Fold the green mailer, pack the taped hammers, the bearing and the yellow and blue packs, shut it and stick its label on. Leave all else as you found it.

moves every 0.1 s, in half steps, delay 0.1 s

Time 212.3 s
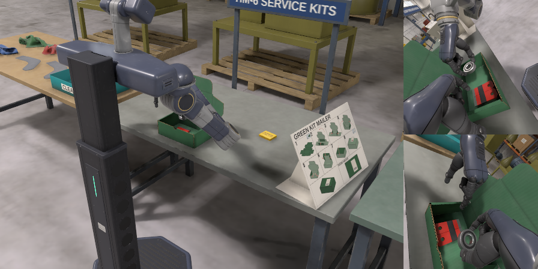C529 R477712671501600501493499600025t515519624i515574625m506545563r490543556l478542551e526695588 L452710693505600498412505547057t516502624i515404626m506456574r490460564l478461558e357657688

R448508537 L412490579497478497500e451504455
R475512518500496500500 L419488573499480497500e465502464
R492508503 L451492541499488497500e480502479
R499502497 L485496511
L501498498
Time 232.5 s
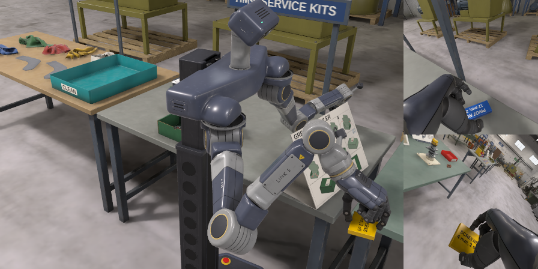C529 R596656418508600496587491451034t515513624i515578625m506545562r490543556l478542551e520666420 L683724697545588513529500404039t515490624i515416626m506456574r490460566l479461560e601695624

L501498498
hold
hold
Rt500518497 L498498499
hold
hold
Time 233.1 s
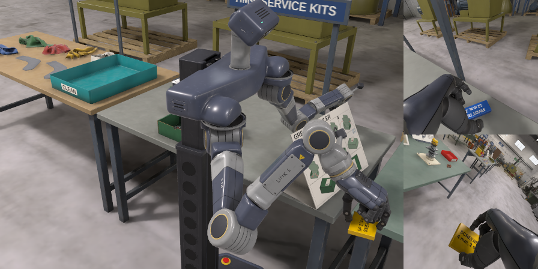C529 R596656418508600496587491451034t515513624i515578625m506545562r490543556l478542551e520666420 L683724697545588513528500404039t515490624i515416626m506456574r490460566l479461560e602695624

L491526507t500495500i500505500
L486552514500498500500
L487558512i500505500
L493550506t500496500i500504500
L497540501i500504500m500500499r500500499l500500499
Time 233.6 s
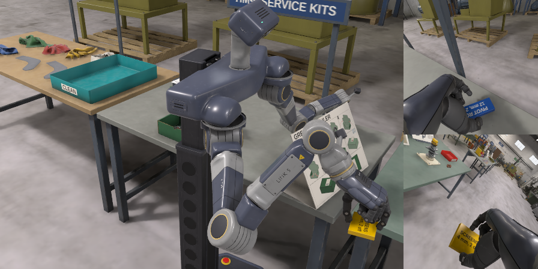C529 R596656418508600496587491451034t514513624i515578625m506545562r490543556l478542551e520666420 L682733699545588513529500404032t515486624i515421626m506456574r490460566l479461560e601696623

L498526499t500498500i500501500m500501500r500500499l500500499
Lt500496499i500505499
L498502499t500499500i500499500r500500501l500500501
Lt500501500r500500501
Lm500499500
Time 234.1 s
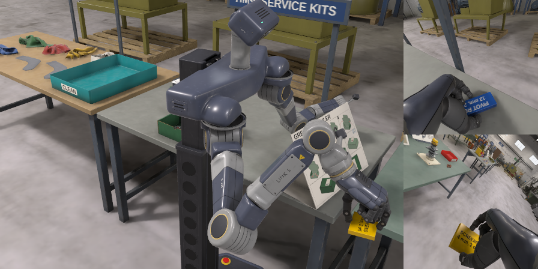C529 R596656418508600496587491451034t514513624i515578625m506545562r490543556l478542551e520666420 L682740699545588514529500404025t515481624i515426625m506457574r490460566l478461559e601697622

Lt500496500i500505500
hold
Rt502519497 Lt500495500i500505500
Lt500496500i500505500
Lt500496500i500505500
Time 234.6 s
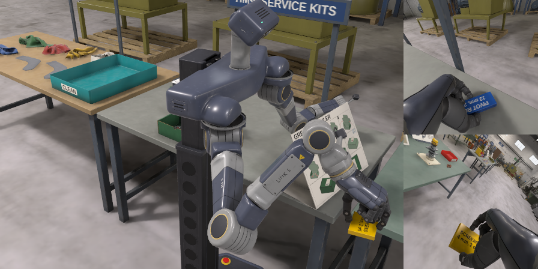C529 R596656418508600496587491451034t514513624i515578625m506545562r490543556l478542551e520666420 L682740699545588514529500404020t515478624i515429626m506456574r490460566l478461560e601697622

Lt500496500i500506500
Lt500499500i500502500
Lt500494499i500508498m500500499r500500498l501500499
Lt501487497i502514496m500500497r500500497l501500497
Lt501483495i502517494r500500497
Li502516495m500500497r500500497l501500497
Lt501482495i502517495m500500497r500500497l501500497
L494496500499500502500m500500497r500500497
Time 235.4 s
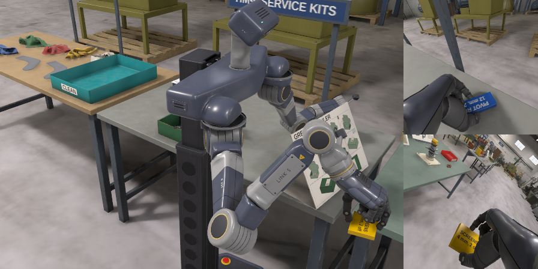C529 R596656418508600496587491451034t515513624i515578625m506545562r490543556l478542551e520666420 L682740699545588513529500404015t515475624i515434625m506456572r490460563l479461557e601697622

L477496493496500511500m500500497r500500497l500500498
L458496487493498523500m500500497r500500497l500500498
L450496484491500529500
L450496484490500530500m500500497r500499498l500499498
L450498486490500530500
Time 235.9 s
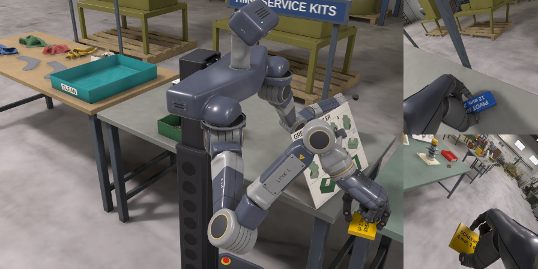C529 R596656418508600496587491451034t515513624i515578625m506545562r490543556l478542551e520666420 L674740696531595509530500404015t515475624i515433625m507456567r491460559l479461553e600697622

L450498486490500530500
L450498486490500530500m500499498r499499499l500499499
L454496486491500529500
L471484491494500519500e500492511
L489468496r500499499l500499499e500490511
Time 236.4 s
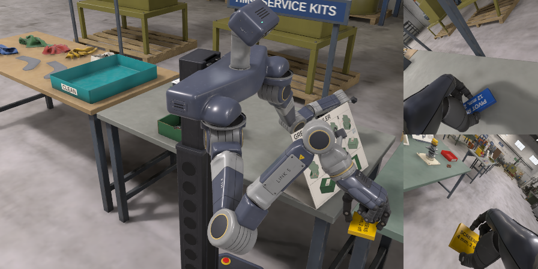C529 R596656418508600496587491451034t515513624i515578625m506545562r490543556l478542551e520666420 L660740692504600501530500405016t515475624i515434625m507455563r490459557l478459551e600697623

L496448499499502502500
L499430491500506500500
L506416470500520500500
L510412448500534500500
L513414436502540501500
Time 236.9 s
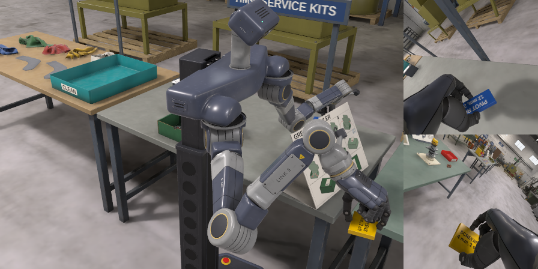C529 R596656418508600495587491451034t515513624i515578625m506545562r490543556l478542551e520666420 L659725689500600500523500403016t515475624i515433625m507455563r490458556l478458551e599696625

L512416432502540501500e492506499
L511416429500542500500e496500505
L509416430500542500500e502494505
L505416433500542500500e508490507
L503416432500542500500e513484512
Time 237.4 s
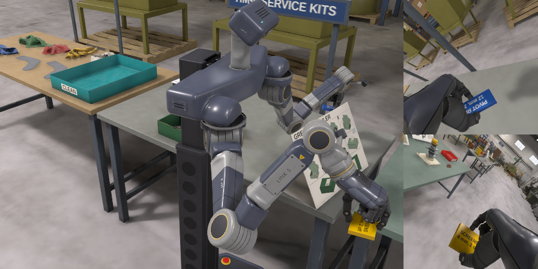C529 R596656418508600496587491451034t515513624i515578625m506545562r490543556l478542551e520666420 L663702670500600502484502401016t515475624i515433625m507455563r490458556l478458551e597697624

L499414433500542500500e517478516
L496416434501540498500e521474517
L495432448501532498500e517476516
L496450462500524500500e503468531
L497456469499520497500e468440575
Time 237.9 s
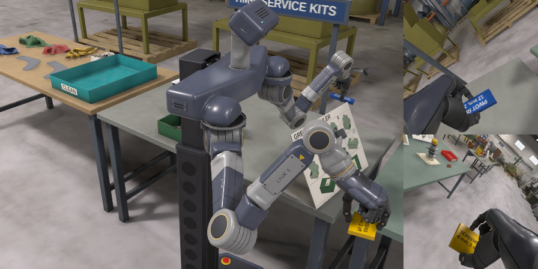C529 R596656418508600496587491451034t515513624i515578625m506545562r490543556l478542551e520666420 L662680653502600503450504414016t515475624i515434625m507455563r490458556l478458551e601692628

L490460470498518499500e456430583
L481454460499524502500e463424571
L478436442500534500500e470414563
L471428428499538497500e475412552
L466430419499540497500e480418539
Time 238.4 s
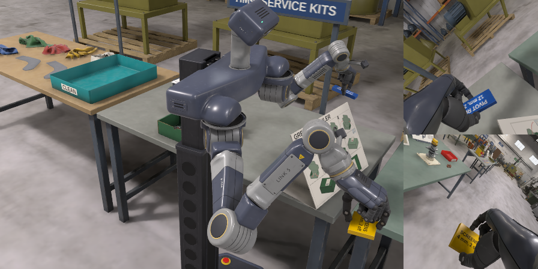C529 R596656418508600495587491451034t515513624i515578625m506545562r490543556l478542551e520666420 L660668642503600504431505428016t515475624i515434625m507455563r490458556l478458551e592673647

L461440415498542499500e487428527
L459448415498542499500e495440517
L456458411498542499500e499452513
L455468409499542497500e504458506
L454476404499542497500e509462504
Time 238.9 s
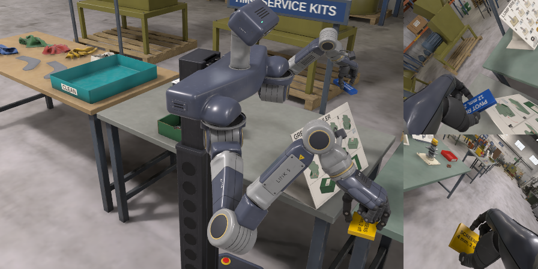C529 R596656418508600496587491451034t515513624i515578625m506545562r490543556l478542551e520666420 L650654621505600503410506456016t515475624i515434625m507455563r490458556l478458551e589655654

L456484400498542499500e509456504
L459490399496540499500e514460502
L460496400496542499500e531472493
Re498500499 L463502399498542499500e547476484
L466506398496542499500e539462483
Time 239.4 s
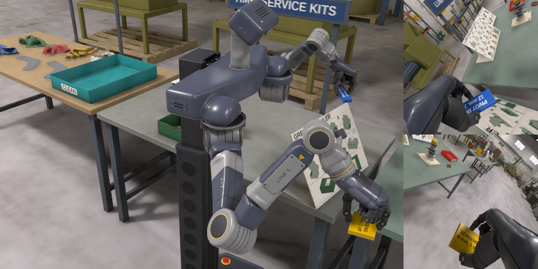C529 R596656418508600496587491451034t515513624i515578625m506545562r490543556l478542551e520666420 L637650591507600501400507498016t515475624i515434625m507455563r490458556l478458551e593644654

L469508395496542499500e548460478
L471510396496542499500e565470466
L473512396496542499500e573476458
L475516397496542499500e574480450
L483512424496530499500
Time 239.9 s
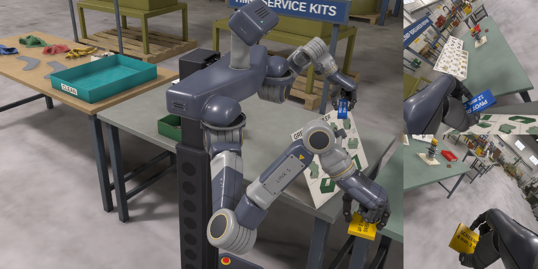C529 R596656418508600496587491451034t515513624i515578625m506545562r490543556l478542551e520665420 L629654563508600498407508537016t515475624i515434625m507455563r490458556l478458551e608635646

L492502467
L496496494
L497496501498502499500
hold
hold
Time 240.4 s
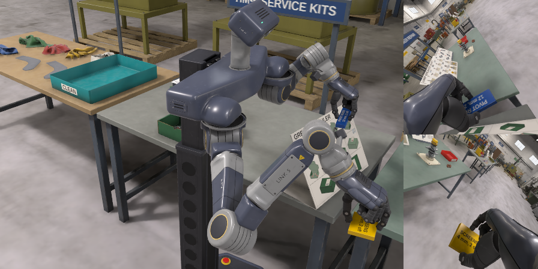C529 R596656418508600496587491451034t515513624i515578625m506545562r490543556l478542551e520666420 L627656553508600496413509549016t515475624i515434625m507455563r490458556l478458551e615633641

hold
hold
R499500502
hold
hold
